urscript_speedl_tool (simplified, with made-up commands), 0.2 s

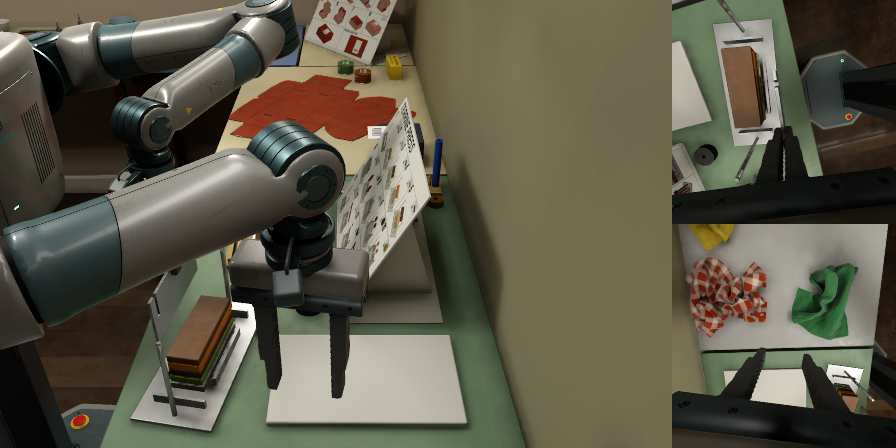R -39 511 479, 0 100 0, -98 0 19, 60. L -286 625 843, 0 100 0, -99 0 13, 4. Base. Camera 758, -1 54 84, 100 1 0

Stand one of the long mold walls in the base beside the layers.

right: speedl(in_tool([0.000, 0.000, 0.000, 0.00, 0.00, 0.00]), a=5)
right: rq_move(135)
left: speedl(in_tool([0.188, -0.078, 0.001, -0.01, 0.00, 0.14]), a=5)
left: rq_move(255)
set_base([0.000, 0.000, 0.00])
